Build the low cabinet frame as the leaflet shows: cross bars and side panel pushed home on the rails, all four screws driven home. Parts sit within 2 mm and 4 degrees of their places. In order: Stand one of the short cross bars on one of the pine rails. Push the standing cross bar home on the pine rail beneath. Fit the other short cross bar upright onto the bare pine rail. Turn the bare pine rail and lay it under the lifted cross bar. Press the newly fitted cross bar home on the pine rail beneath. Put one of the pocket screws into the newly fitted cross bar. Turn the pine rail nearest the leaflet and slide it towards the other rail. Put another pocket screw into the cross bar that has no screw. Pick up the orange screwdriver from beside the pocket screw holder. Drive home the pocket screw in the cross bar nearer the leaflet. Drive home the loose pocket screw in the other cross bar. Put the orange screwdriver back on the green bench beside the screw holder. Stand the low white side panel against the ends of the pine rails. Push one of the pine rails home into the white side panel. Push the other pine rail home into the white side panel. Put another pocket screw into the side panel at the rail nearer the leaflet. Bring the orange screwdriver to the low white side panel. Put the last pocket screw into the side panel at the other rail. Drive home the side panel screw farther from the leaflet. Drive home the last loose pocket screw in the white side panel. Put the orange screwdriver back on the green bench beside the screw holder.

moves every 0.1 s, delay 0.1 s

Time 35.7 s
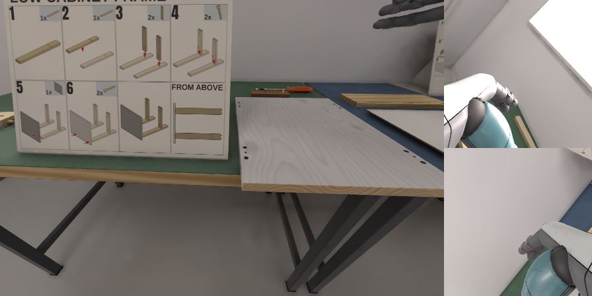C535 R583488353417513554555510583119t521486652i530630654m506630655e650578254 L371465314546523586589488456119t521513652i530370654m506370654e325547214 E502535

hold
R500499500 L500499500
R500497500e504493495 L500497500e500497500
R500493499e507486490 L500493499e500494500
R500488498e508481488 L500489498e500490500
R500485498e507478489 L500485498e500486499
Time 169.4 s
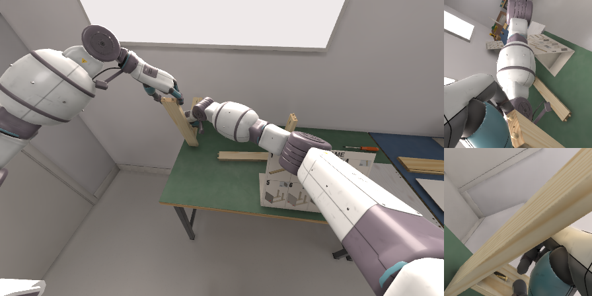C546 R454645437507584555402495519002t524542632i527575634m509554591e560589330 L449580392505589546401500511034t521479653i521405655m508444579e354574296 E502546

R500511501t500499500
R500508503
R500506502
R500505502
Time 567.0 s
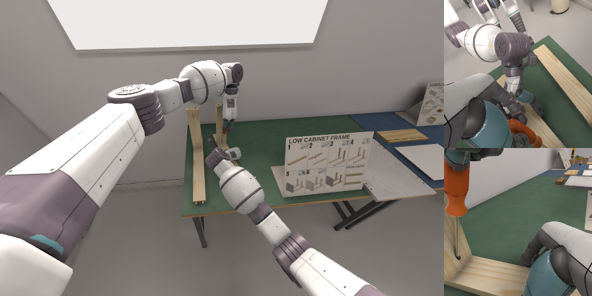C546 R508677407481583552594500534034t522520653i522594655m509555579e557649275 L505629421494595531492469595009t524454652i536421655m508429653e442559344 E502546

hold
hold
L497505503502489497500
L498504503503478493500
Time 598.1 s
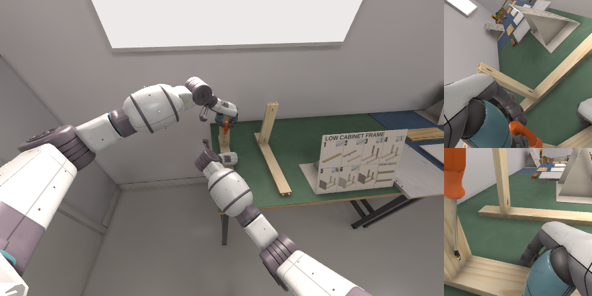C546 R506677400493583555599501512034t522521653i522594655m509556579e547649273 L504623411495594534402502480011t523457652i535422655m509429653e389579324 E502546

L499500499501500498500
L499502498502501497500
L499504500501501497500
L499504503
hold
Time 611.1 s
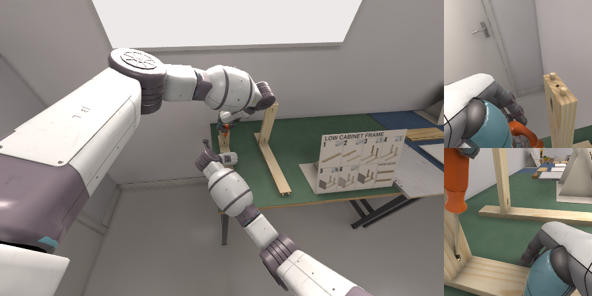C546 R506677400493583555599501512034t522520653i522594655m509556579e547649274 L506628411492595529599504516011t524458652i535423654m509430653e449541345 E502546

L497506500498541515500e486484500
L497506500498541515500e483483499
L497506500497541515500e478486499
L497505501498541514500e467496498
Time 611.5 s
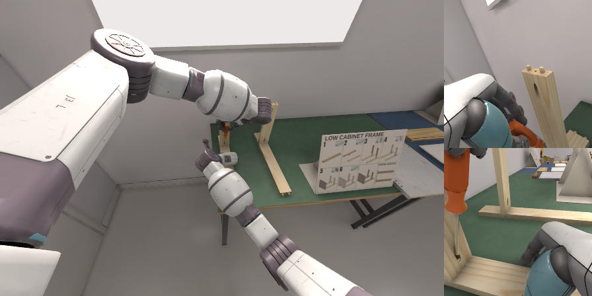C546 R506677400493583555599501512034t522520653i522594655m509556579e547649274 L505628411489594532589523461011t524458652i535423654m509431653e444533344 E502546

L497505500498541514500t496476491e464496497
L496505501498541514500
L496505502498541514500
L497505501498541514500
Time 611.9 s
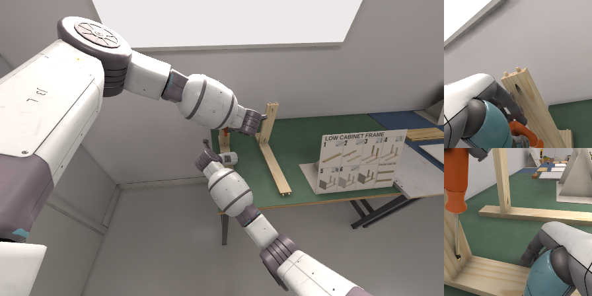C546 R506677400493583555599501512034t522520653i521594655m509556579e547649273 L504628411489593535549536421011t524458652i535423654m509431653e432528343 E502546

L497505501498541514500
L497505501498541514500e463486490
L497505501497541513500e447506489
L496504502497539512500e440522487
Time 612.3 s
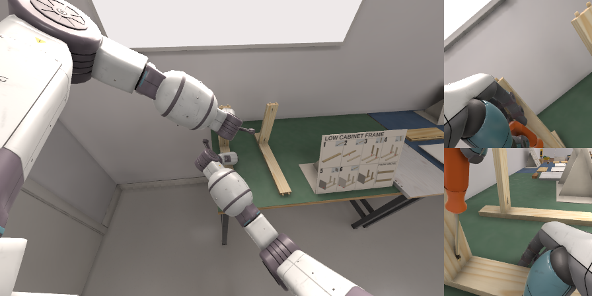C546 R505677400493583555599501512034t522520653i521594655m509556579e546649274 L504628411490592539493538408011t524458652i535423654m509431653e421519340 E502546

L496504502498526508500e456521490
L497504502500512503500e480511494
Le494505499
hold
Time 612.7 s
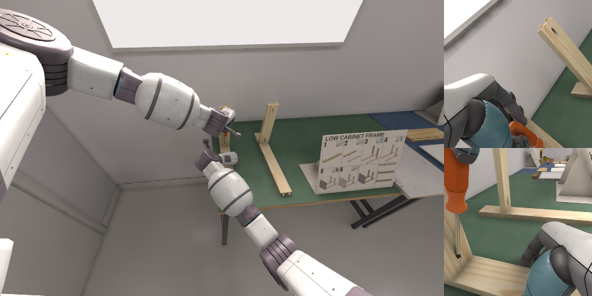C546 R506677400493583555599501512034t522520653i521594655m509556579e547649273 L504628411493592539463534414011t524458652i535423654m509431653e406524336 E502546

Lt495476491i496521492
L498503501500493497500
L499503501500480493500
L501502500501472490500
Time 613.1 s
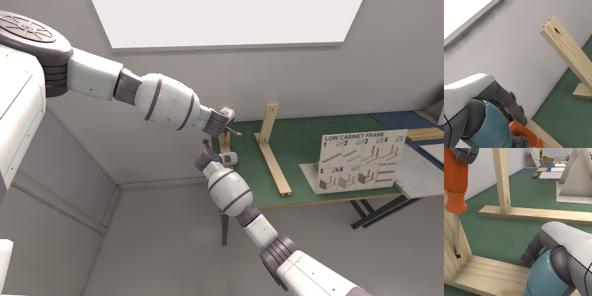C546 R506677400493583555599501512034t522520653i521594654m509556579e547649273 L503628411493592539470535412011t523458652i535423654m509430653e405525336 E502546

L502500499501473491500
L501496498501480494500
L501491496501488497500
L498487492501489496500
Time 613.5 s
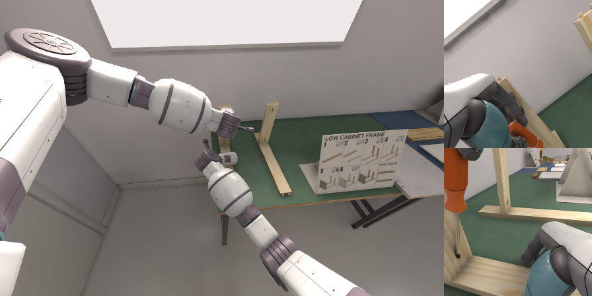C546 R506677399493583555599501512034t522520653i521594654m509556579e546649273 L503627410492592537503538407011t520458652i535424654m509429653e410531338 E502546

L496484487501482491500t500476492m500510496
L493487484501470484500
L492492485500458478500e511523504
L490498490498450475500t502476491
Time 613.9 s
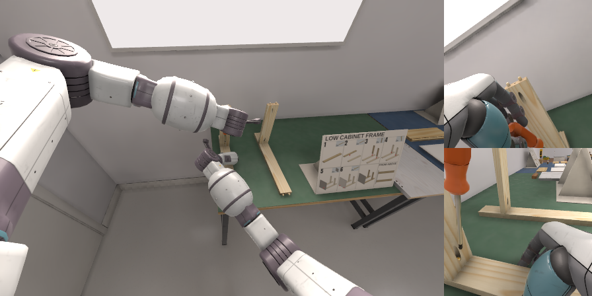C546 R506677400493583555599501512034t522520653i521594654m509556579e547649273 L502621406496593537537536414011t520458652i535424654m509429654e411533339 E502546

L489500495497446474500e517529505
Rt501529494 L489504498495445474500e518520505
L490503499494446474500e519499505
L490501500493446475500e514490503
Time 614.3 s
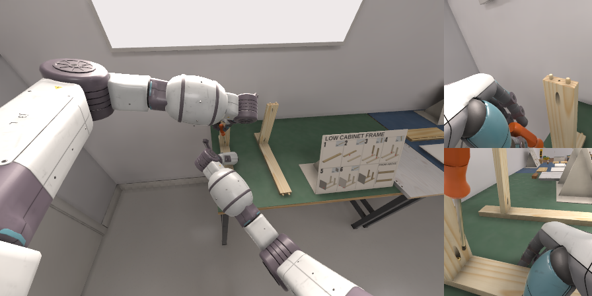C546 R506677400493583555599501512034t522520653i521594654m509556579e547649273 L498622403506594533593507464011t520458652i535424654m509429654e416544340 E502546

L492500500491446475500e509489502
L493501501489446475500t503475491e501504500
L494500502489447476500e494517499
L494501502488447477500e489526497
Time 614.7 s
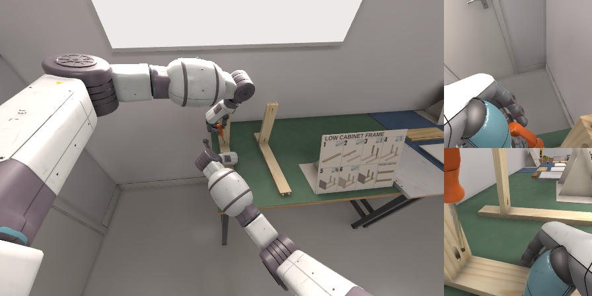C546 R506677400493583555599501512034t521520653i521594654m509556579e546649273 L495622404516594531589473537011t521458652i535424654m509429654e418541342 E502546

L496500502488447478500
L498499503488447478500
L500499502488448479500
L501500502488448480500
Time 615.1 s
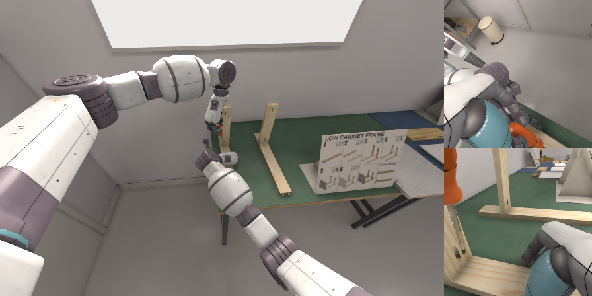C546 R506677400493583555599501512034t521520653i521594654m509556579e547649273 L495622404522593530531464588011t521458652i536424654m509429654e413551340 E502546

L502499502489447482500
L503498502490447483500t504475491m500510495e466528483
L505498502491447483500
L507498502492447484500
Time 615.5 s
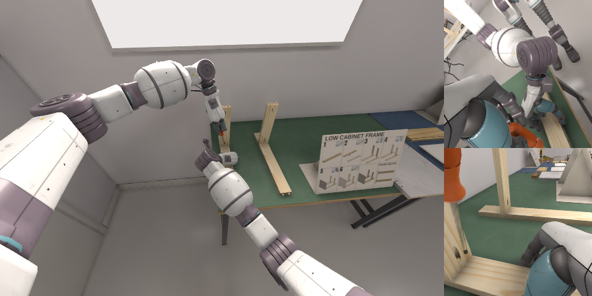C546 R506677400493583555599501512034t521520653i521594654m509556579e547649273 L496621405520592533456478587011t522458653i536424654m509429653e402561335 E502546

L508498501493448485500
L510498500495452486500
L509499499497458488500
L509499500498463490500
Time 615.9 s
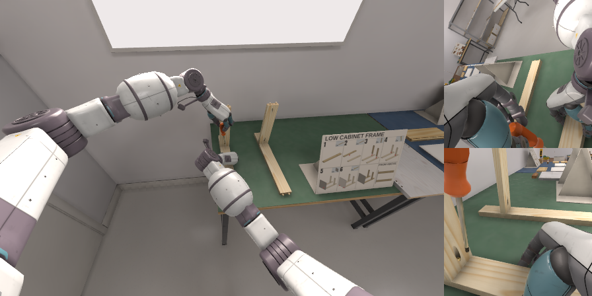C546 R506677400493583555599501512034t521520653i521594654m509556579e547649273 L500621406512593536408496539011t523459653i536424654m509430653e389567327 E502546

L509499501499465492500
L512502503500466493500e494508494
L512504506500472495500e504525496
L508510509500484497500e509530497
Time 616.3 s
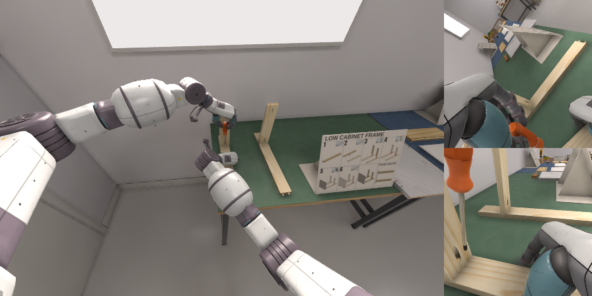C546 R506677400493583555599501512034t521520653i521594654m509556579e547649273 L503621407502593537401506491011t523459653i536424654m509430653e383568324 E502546

L502510511501494499500e507519499
hold
L499502502
hold
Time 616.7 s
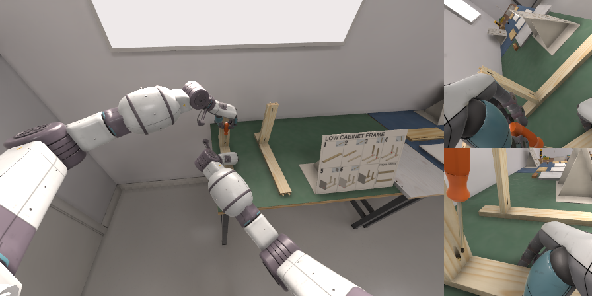C546 R506677400493583555599501512034t521520653i521594654m509556579e547649273 L504624410500593538402507482011t523459653i536424654m509430653e385575323 E502546

Lt503474491m499508496
hold
L501502501500499501500
L502503502501498502500
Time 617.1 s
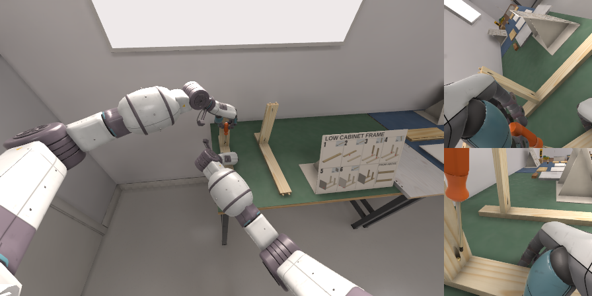C546 R506677400493583555599501512034t521520653i521594654m509556579e547649273 L504624410500592538402507482011t523458653i535424654m508430653e385575323 E502546

L502504503501498502500
L501504504
L499503504500500501500
L499501502
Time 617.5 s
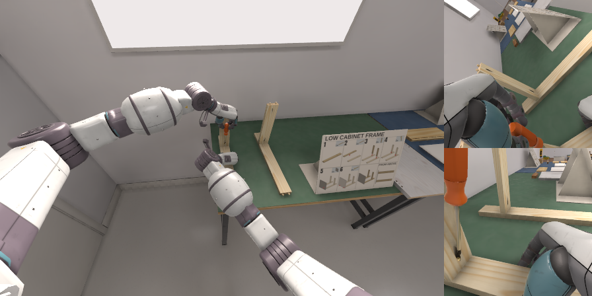C546 R506677400493583555599501512034t521520653i521594654m509556579e547649273 L504626411497592539402505480011t523458653i535424654m508430653e387576323 E502546

L499499501500500500500
hold
L500500500
Lt504474490i495519493m500509496
L500500500499500500500
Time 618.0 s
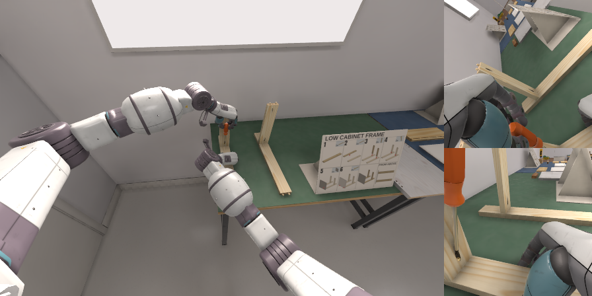C546 R506677400493583555599501512034t521520653i521594654m509556579e547649273 L504626412497592539402505480011t523458653i535424654m508430653e387576324 E502546

L500501500
L500503501
L500506502
L500506502
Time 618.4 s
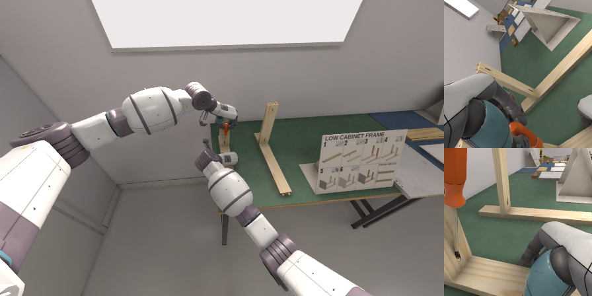C546 R506677400493583555599501512034t521520653i521594654m509556579e547649273 L504626412497593538402504480011t525458653i535423655m509431653e387576324 E502546

L500505502500501501500
L500504501499506503500
L500505502499512505500
L500506502499519507500
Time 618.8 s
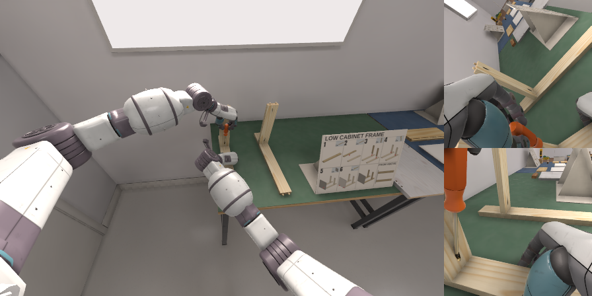C546 R506677400493583555599501512034t521520653i521594654m509556579e547649273 L504628413496593538401503483011t525458653i534423655m509431653e388576325 E502546

L500506502499525509500t500475490m500507496
L500506503498532512500
L500506504498538514500
L501506503497540515500
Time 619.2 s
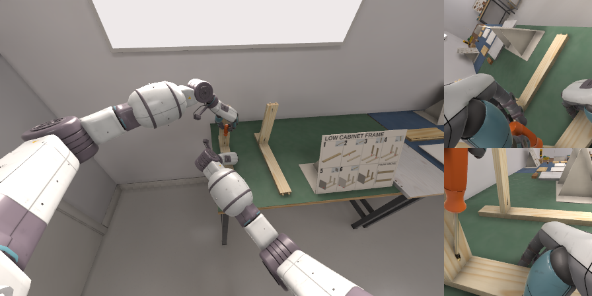C546 R506677400493583555599501512034t522520653i521594655m509556579e547649274 L504628413498593538402491516011t525458652i534423655m509431653e394573329 E502546

L501506503497540515500
L501506503497540515500
L501506503498541516500
L501506502498540516500
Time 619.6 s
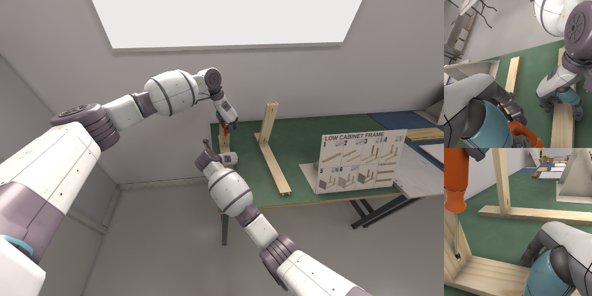C546 R506677400493583555599501512034t522520653i521594654m509556579e547649274 L505628413501593536428476565011t525458652i534423655m509431652e410568336 E502546

L501507502498540516500
L501507502498540516500t499475491m500506497
L501507502498540516500
L500506502498540515500t500474490i497516495m499509496
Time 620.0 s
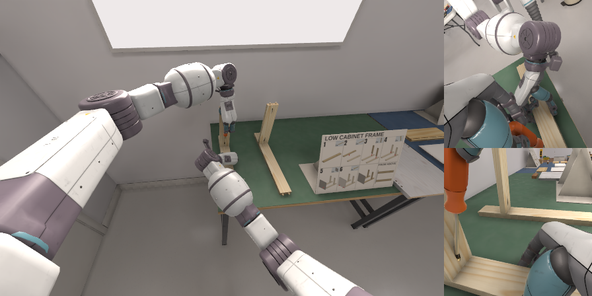C546 R506677400493583555599501512034t522520653i521594654m509556579e547649274 L505628412501594533479468592011t525458652i534423655m509431652e427561342 E502546

L500506502498540515500
L500505502499540515500
L501506501499540516500
L500506500498541516500
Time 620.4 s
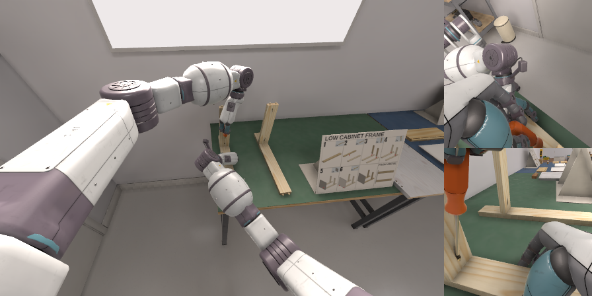C546 R506677400493583555599501512034t522520653i521594654m509556579e547649273 L505628412501595530537471588010t526457652i535422655m508432652e440556344 E502546

L500506500498541515500
L500505501498541515500
L499506501499541515500t496476491i497518494
L499506500499541515500
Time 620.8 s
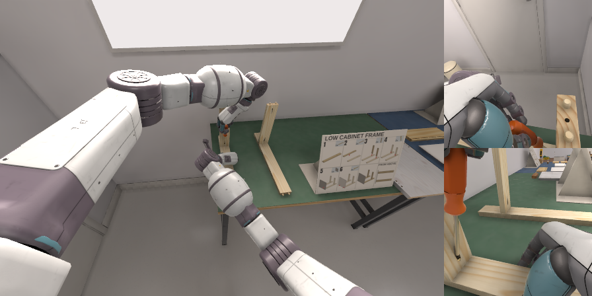C546 R506677400493583555599501512034t522520653i521594654m509556579e547649274 L505628412498596529582485555009t528457652i534422655m507433652e445550344 E502546

L499506500498541515500
L499506500498541515500
L498506500498541515500
L498506500498541514500t495476491m501506497
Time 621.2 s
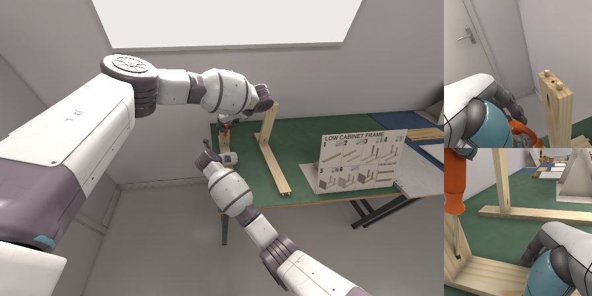C546 R506677400493583555599501512034t522520653i521594654m509556579e547649273 L505629411495596529600505502009t528457652i535422655m507433652e443542345 E502546

L498505501498541514500
L498506501498541514500
L498506501498541514500e473488497
L498506500498541514500t493476491e469490496
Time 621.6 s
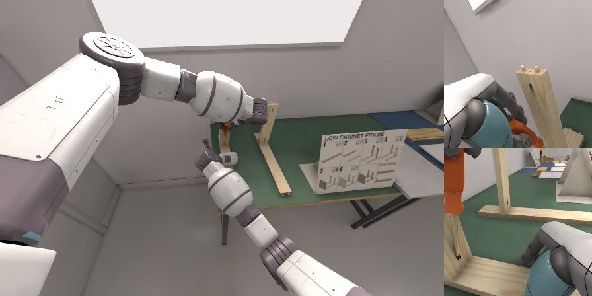C546 R506677400493583555599501512034t521520653i521594654m509556579e547649273 L505629412492595531583523450009t528457652i535422655m508432652e437533344 E502546

L497505500498541514500
L498505501498542514500
L498505501498542514500
L498505501497541514500
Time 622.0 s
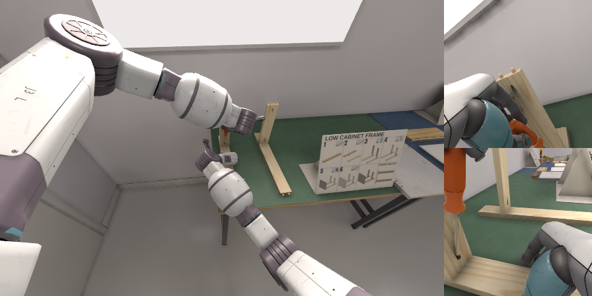C546 R506677400493583555599501512034t521520653i521594654m509556579e547649273 L504629412491594533539534414010t528457652i535422655m508432652e426526342 E502546

L498505501497541514500e467486490
L498505501497542514500e454505489
L497505501498536511500e451519489
L497505501499522506500e467517492
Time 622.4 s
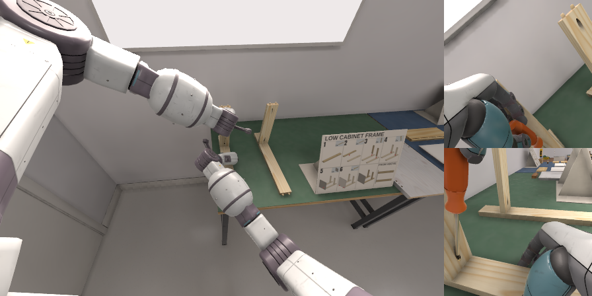C546 R505677400493583555599501512034t521520653i521594654m509556579e546649273 L504629412490593535481533408010t528457652i535422655m508432652e413520338 E502546

Lt492476491e486509496
L501505501
hold
L499505500499500500500
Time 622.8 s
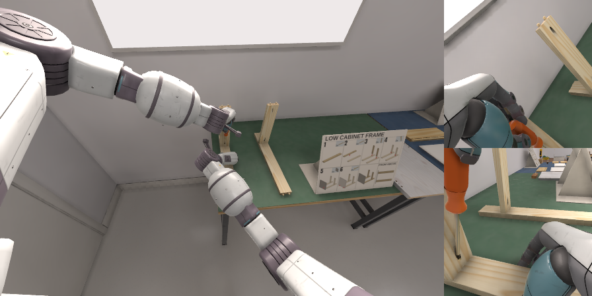C546 R506677400493583555599501512034t522520653i521594654m509556579e547649273 L504629412492593536462531413010t528457652i535422655m508432652e406524336 E502546

L497504500500489496500
L497503499501476491500t491476491
L499502498501472490500
L501499498501475492500
